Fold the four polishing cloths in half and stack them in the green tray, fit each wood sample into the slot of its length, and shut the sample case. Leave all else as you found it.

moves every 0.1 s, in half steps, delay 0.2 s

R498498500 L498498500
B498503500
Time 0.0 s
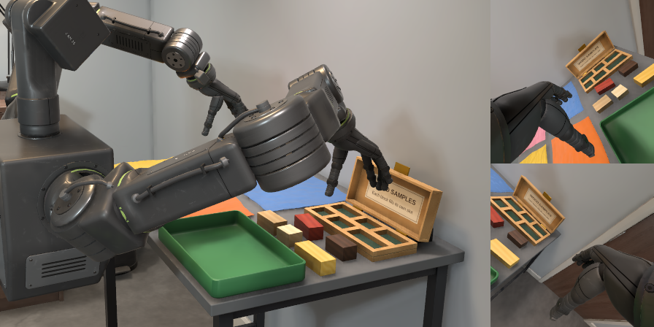C517 R549595535500600500587500549081t513490603i518589604m503590605r489590602l476588586e512553449 L492592620500600500413500451080t513510603i518411604m503410605r489410602l476412586e397535623

B494512500
R496498500 B488525500
B483538500
L488500507 B478547500
B474554500
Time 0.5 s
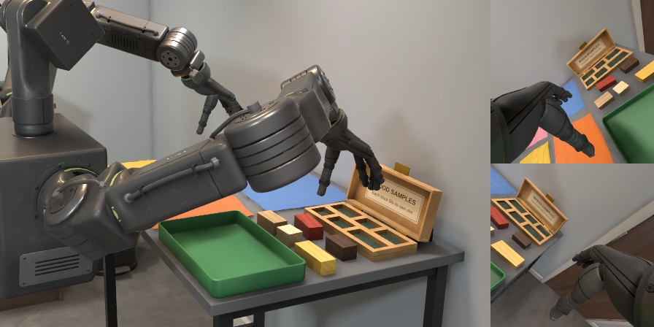C517 R546596537499600500587501549081t513490603i518589604m503590605r489590602l476588586e508553452 L488592622499600500413500451080t513510603i518411604m503410605r489410602l476412586e393535626

B472558500
B472559500
B473557500
B476552500
B480544500
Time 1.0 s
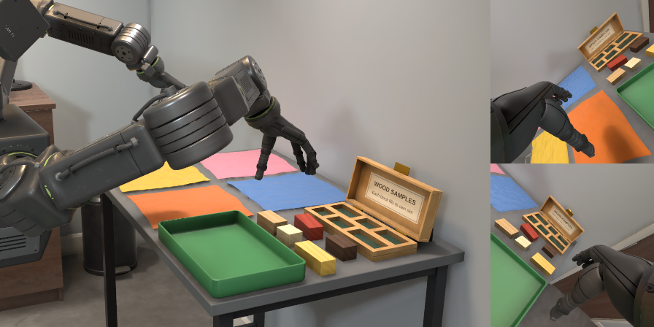C517 R517595558500600500587500549081t513490603i518589604m503590605r489590602l476588586e483553469 L459592643500600500413500451080t513510603i518411604m503410605r489410602l476412586e368535644

B484534500
B489522500
hold
hold
hold
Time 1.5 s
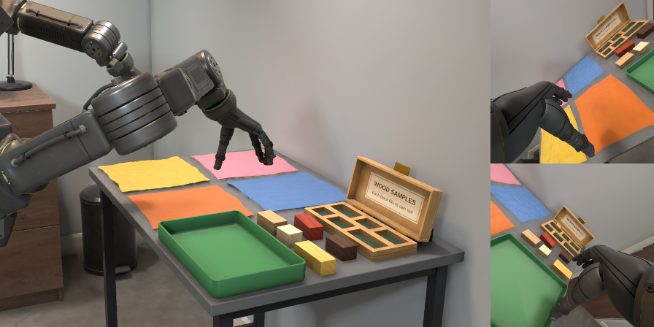C517 R500595570500600500587500549081t513490603i518589604m503590605r489590602l476588586e464553483 L442592655500600500413500451080t513510603i518411604m503410605r489410602l476412586e350535657

hold
hold
hold
hold
hold
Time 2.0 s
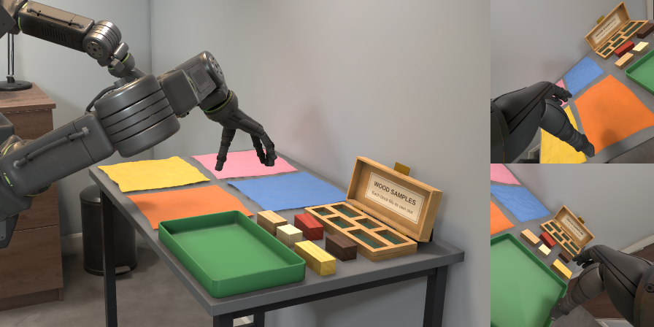C517 R501595569500600500587500549081t513490603i518589604m503590605r489590602l476588586e464553483 L443592654500600500413500451080t513510603i518411604m503410605r489410602l476412586e349535657

hold
hold
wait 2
L496498504500498498500
L489496517498492496500
L478492539496484494500e474504503
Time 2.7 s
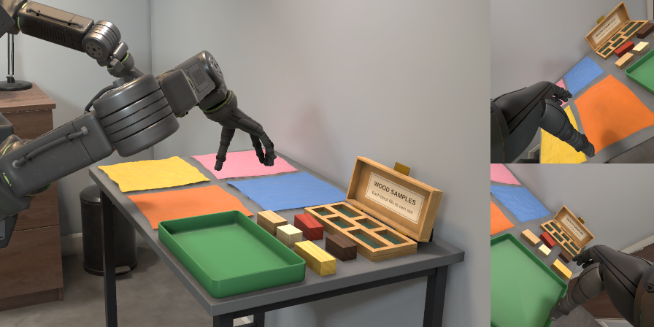C517 R501595569500600500587500549081t513490603i518589604m503590605r489590602l476588586e464553483 L443592654500600500413500451080t513510603i518411604m503410605r489410602l476412586e349535657

L463488564495472490500e456508504
L447486589491462484500e438512503
L432488609487452479500e422522506
L416494622481444475500e408532507
L401506629473438471500e397546511
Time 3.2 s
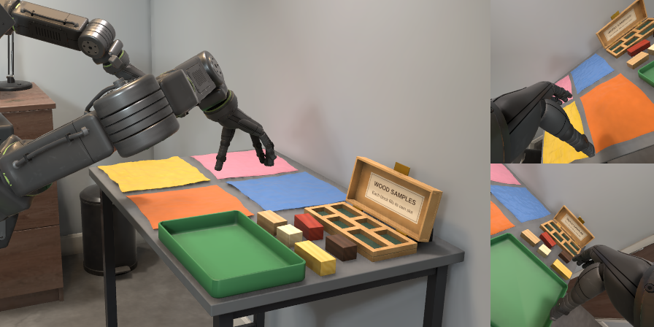C517 R501595569500600500587500549081t513490603i518589604m503590605r489590602l476588586e464553483 L439590662505600497419502441080t513510603i518411604m503410605r489410602l476412586e343536658

L391522629468434466500e391562512
L390542623462434464500e393580515
L396566609456436464500
L409590591454444466500e415618522
L432612573453458470500e432638529
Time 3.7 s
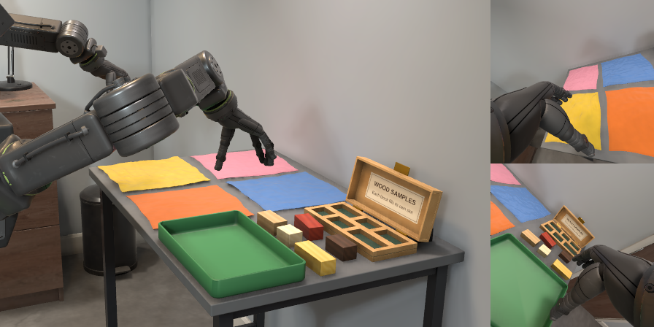C517 R501595569500600500587500549081t513490603i518589604m503590605r489590602l476588586e464553483 L422592686528595486449502414080t513510603i518411604m503410605r489410602l476412586e323546660

L465626550461478476500e460652536
L504630530473500487500e496660546
L546628506488522497500e533654554
L583616484502542506500e571644556
L612598462513556511500e601626555
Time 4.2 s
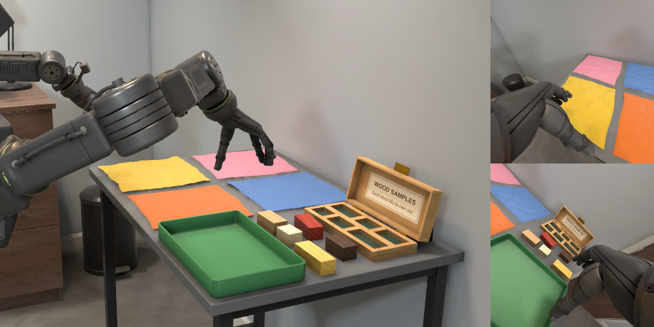C517 R501595569500600500587500549081t513490603i518589604m503590605r489590602l476588586e464553483 L411609700550582472472485405080t513510603i518411604m503410605r489410602l476412586e310571666

L631576447523564515500e624594550
L639552437533568518500e638554543
L640528433541570520500e644520535
L630506435547568520500e639494525
L615490442551562521500e631476517
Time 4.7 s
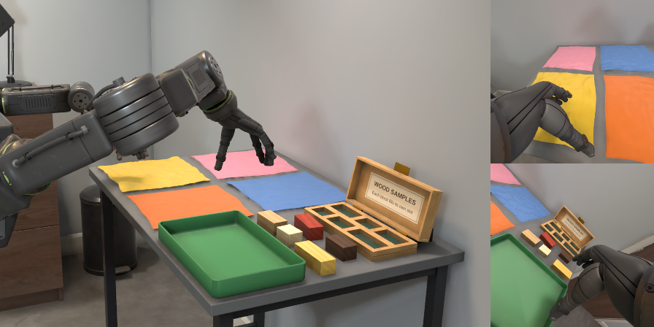C517 R501595569500600500587500549081t513490603i518589604m503590605r489590602l476588586e464553483 L430631695533586461442486420080t513510603i518411604m503410605r489410602l476412586e328594675

L599480451551556521500e618460510
L582474462549546519500e602458501
Re500500502 L565470473543538516500e584454496
L547470482537530514500e564462495
Re502500502 L533476488528522509500e546468494
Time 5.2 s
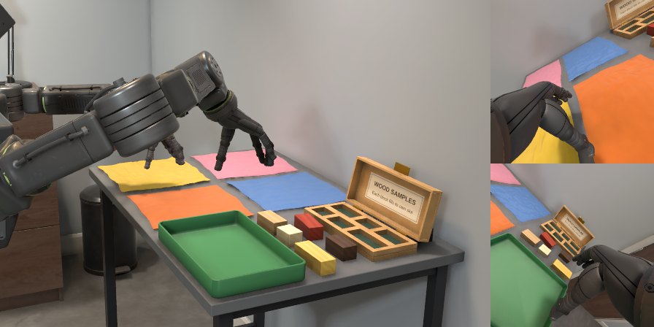C517 R501595569500600500587500549081t513490603i518589604m503590605r489590602l476588586e464553483 L450631685510597479417496445080t513510603i518411604m503410605r489410602l476412586e352591679

L518484493518512505500
L508492496510506503500
hold
hold
hold
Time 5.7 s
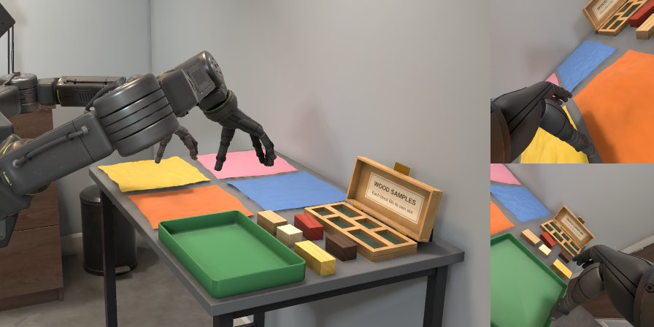C517 R501595569500600500587500549081t513490603i518589604m503590605r489590602l476588586e464553483 L458627683500600499409500459080t513510603i518411604m503410605r489410602l476412586e361585678

hold
hold
L498496498
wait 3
L498498498
hold
hold
R496502508t500504501i500496501m500496500r500496500l500497502 L498500498t500496501i500504501m500504500r500505500l500503502
R491508522t500510501i500490501m500490500r500490500l500493504 L498502498t500490501i500510501m500510500r500510500l500507504
R484514541500502500500t500511501i500488501m500488500r500488500l500491504 L498506498t500489501i500512501m500512500r500512500l500509504
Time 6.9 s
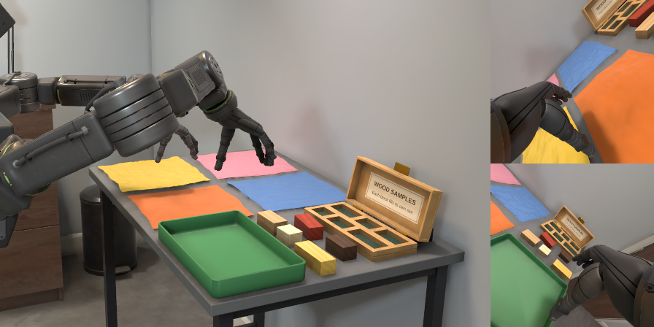C517 R501595569500600500587500549081t513490603i518589604m503590605r489590602l476588586e464553483 L458627683500600500408500460080t513510603i518411604m503410605r489410602l476412586e361585678

R477522561t500508500i500490500m500489500r500489500l501491504 L498510500t500492500i500510500m500511500r500511500l501509504
R468528582500504500500t500510501i500496500m500498500r500495500l501496502 L498514500t500490501i500504500m500502500r500505500l501504502
R463534598500504500500t500501500m500499500r500499500l500497501 L498518500t500499500i500501500m500501500l500503501
R458538608500504500500t500505500i500498500m500498500r500499500e512484613 L498520498t500495500i500502500m500502500r500501500
R456540612502504500500t501516499i500491500m500494500e506488618 L498520498t501484499i500509500m500506500
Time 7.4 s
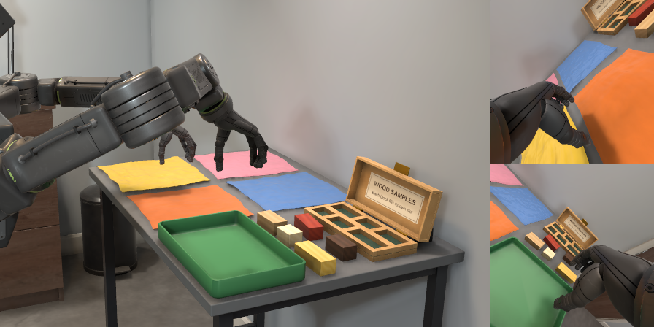C517 R499598576500600500588501548063t513501605i518576605m503577605r490577602l477578591e466551491 L458628683500600500408500460062t513499605i518424605m503423605r490424602l477422591e361585678

R456540614502506500500t500501500i500499500m500499500 L498518498t500499500i500501500m500501500
R456540612t500497500m500499500 L498518498t500503500m500501500
R456540612502506498500 L498518498m500499500
R456540612 L500520498
R456540614502504498500 L500520498
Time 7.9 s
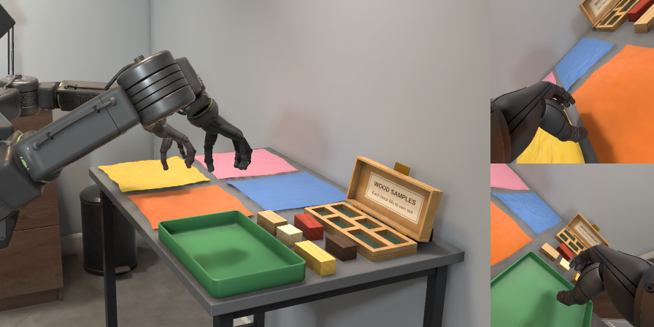C517 R491605597499600499589501545049t513511605i518571606m503574605r490575602l477573592e467549513 L458632683500600500408500460049t513489605i518429606m503426605r490425602l477427592e361587678

R458540612502504500500 L500520498
R458542610502504500500 L498518498
R461546606502504500500 L498518498
R463556594502504498500 L498518496
R470568583 L498520496
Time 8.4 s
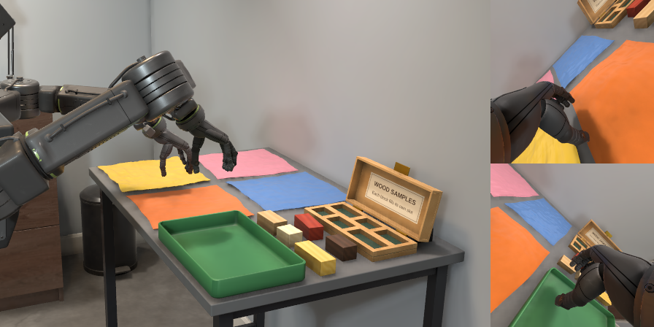C517 R483614621500600500591501542056t513505605i518574606m503574605r490575602l477573592e465553536 L458636683500600500408500460056t513495605i518426606m503426605r490425602l477427592e361589678

R477586565e484570577 L500520496
R481598549e497588560 L500520496
R488600533e508602542 L500518498
R491594524e511604529 L498516498
R493576516e507588520 L498512498
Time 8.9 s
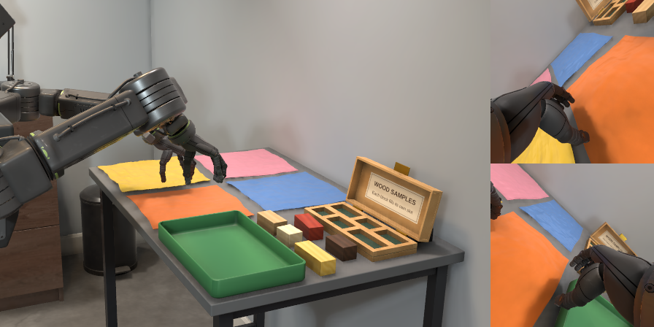C517 R478625636500600500591500541056t513505605i518574606m503574605r490575602l477573592e460564553 L458640683500600500408500460056t513495605i518426606m503426605r490425602l477427592e361590678

R496558508e503566516
R498534504e501544510
R500518500500502500500
hold
hold
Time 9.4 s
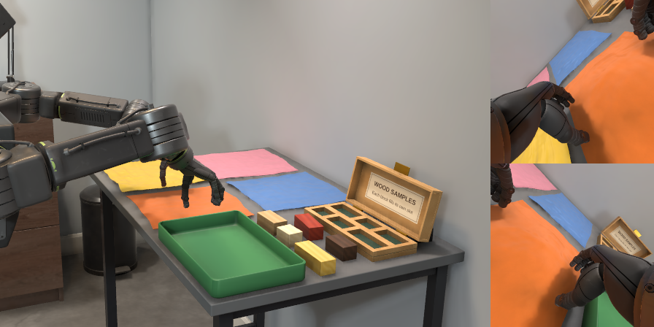C517 R476642641500600500591500541056t513505605i518574606m503574605r490575602l477573592e462579557 L458643683500600500408500460056t513495605i518426606m503426605r490425602l477427592e361591678

hold
hold
R498498496
hold
L500498496
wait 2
R500500498 L500502496
R500506498 L500506496
R498510498e502524500 L500510498
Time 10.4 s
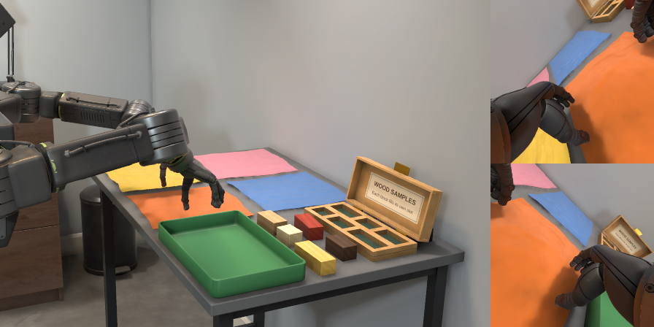C517 R476643641500600500592500540056t513505605i518574606m503574605r490575602l477573592e462580557 L458643683500600500408500460056t513495605i518426606m503426605r490425602l477427592e361591678

R498514498e502528500 L498512498
R498514496e504532500 L498514498e502500500
R500514496e504530496 L498514496
R500514496e502528500 L500514496
R500514496e502528498 L500514496
